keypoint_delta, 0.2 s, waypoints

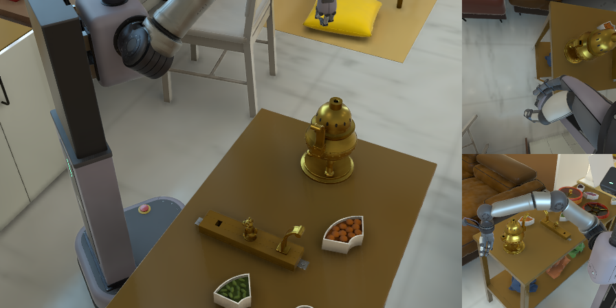R 250 801 1430, -9 72 69, 12 69 -71, 31, tips 13 17 105, 20 61 105, 5 61 105, -8 34 56. Base. Camera 1071, -1 69 73, 100 1 0

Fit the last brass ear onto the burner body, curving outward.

R498486489501503496500497503t500500500i500500500m500500500r500500500 B500500500
